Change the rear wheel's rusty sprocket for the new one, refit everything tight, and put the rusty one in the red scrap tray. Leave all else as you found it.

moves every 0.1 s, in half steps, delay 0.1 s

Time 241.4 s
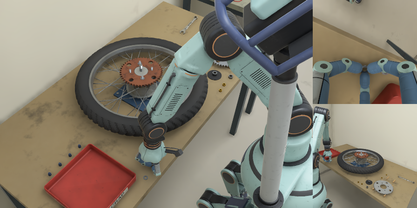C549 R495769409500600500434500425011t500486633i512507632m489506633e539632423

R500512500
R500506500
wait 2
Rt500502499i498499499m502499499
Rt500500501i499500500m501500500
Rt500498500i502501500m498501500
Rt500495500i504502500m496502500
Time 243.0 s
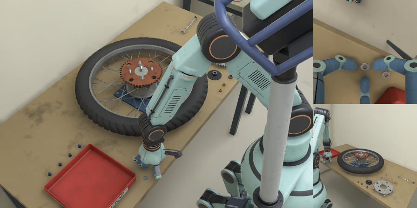C549 R495768409500600500434500425033t500475634i521512633m479512633e539632423

R498398516500494500500t500504498i497499498m503499498
R498392518500494500500t500503499i496498498m504498498
R497390525500494500500t500498501i501501501m499500501
R496392531500494498500t500499500i498499500m502499500
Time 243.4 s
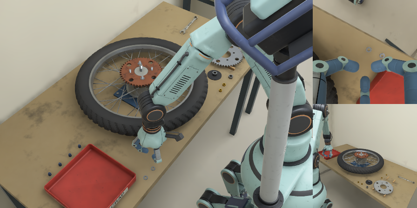C549 R495747412499600500436500423025t500480632i518510631m482511631e554621425

R494410549502498498500t500499500i501500501m499500501
R490438576502506500500
R487466599500512500500t500500501
R486492609500514498500
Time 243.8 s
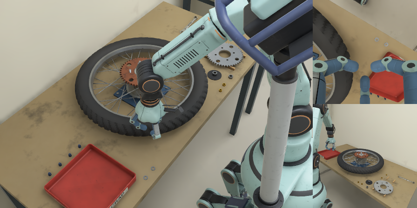C549 R493727423500600500437500423025t500479632i517510632m482510632e565616429

R486504611502514498500
R487508613502514500500
R486508611502512500500
R487508613502512500500
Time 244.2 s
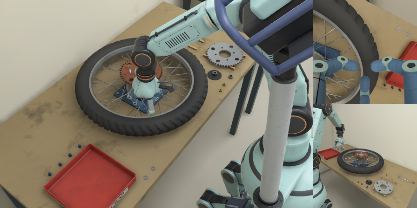C549 R490726448500600499429500430026t500479633i518510632m482510632e562618435

R486508611502510502500
R488508606502508502500
R489506598502506500500
R489506588
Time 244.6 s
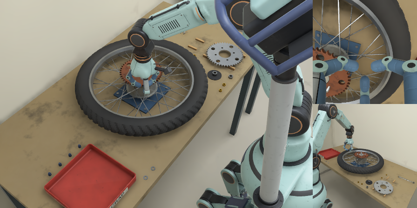C549 R487728472500600499424500435026t500479633i518510632m482510632e557623443

R492506574
R492506562502502500500
R494508547
R496514533502502502500
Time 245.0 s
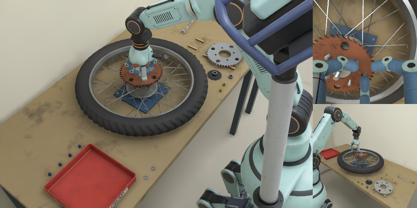C549 R484729489500600500422500437026t500479633i518510632m482510632e552629451

R498512516502504502500
R499506506500502500500
hold
hold
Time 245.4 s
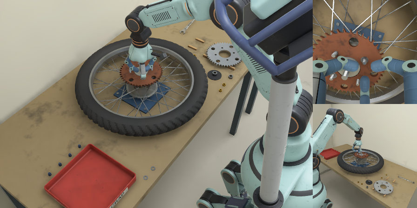C549 R484731493500600500421500438026t500479633i518510632m482510632e551631453

hold
R500512500
R500524500
R500528500
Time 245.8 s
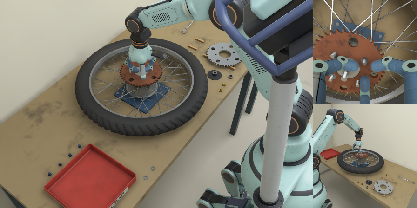C549 R484733493500600500421500438026t500479633i518510632m482510632e550631453

R502528500
R500524500
R500518500
hold
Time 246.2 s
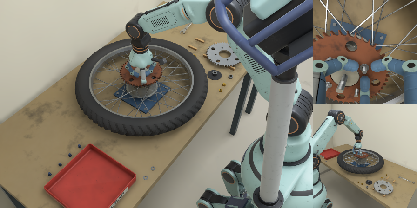C549 R484739493500600500421500438026t500479633i518510632m482510632e549633454

R500502500
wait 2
Rt500505500i496498500m504498500
hold
Rt500505500m504498500
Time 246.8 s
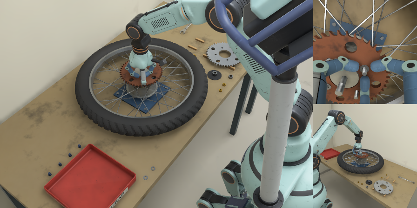C549 R484739493500600500421500438022t500482633i516509632m483510632e548633455

Rt500504500i496498500m504498500
Rt500504500i496498500m504498500
Rt500504500m504498500
Rt500501500i496498500m504498500
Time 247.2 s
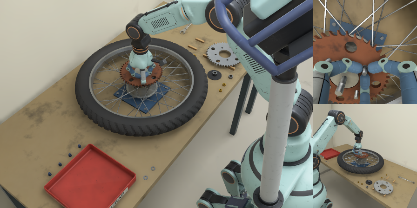C549 R484739493500600500421500438012t500487633i512507632m488507632e548633455

Rt500499500i501500500m502499500
Rt500502498i497498498m503498498
Rt500504497i495497496m504497496
Rt500504498i496498497m503498497
Rt500503499i497498498
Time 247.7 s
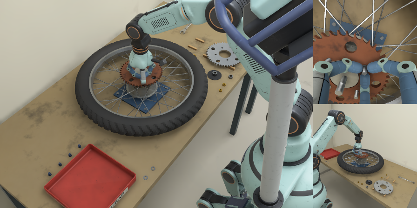C549 R484739493500600500421500438011t500486633i512507633m489506633e548633455

hold
Rm503498498
Rt500503498i496498497
R500500500i495497497m504497497
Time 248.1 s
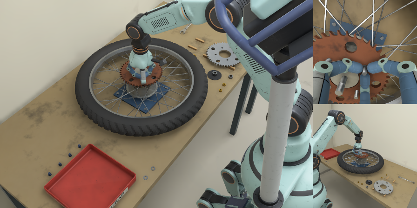C549 R484739493500600500421500438011t500487633i512507633m489507633e548633455

R500496500t500504498
R500490500
R500486500
R500482500
